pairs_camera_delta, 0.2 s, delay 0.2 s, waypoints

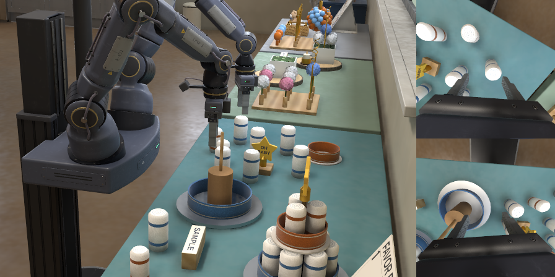R 15 -5 1689, -3 93 36, 7 -36 93, 76. L 120 -109 2052, -3 93 36, -13 -36 92, 76. Base. Camera 781, 3 -93 -36

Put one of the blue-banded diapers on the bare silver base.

R: position x=+28 y=+5 z=+90 rotation rx=+0.4 ry=+2.1 rz=+0.6 | L: position x=+2 y=+6 z=+27 rotation rx=+0.1 ry=-0.3 rz=-0.3 | base forward=+0 left=+0 turn_left=+0.0
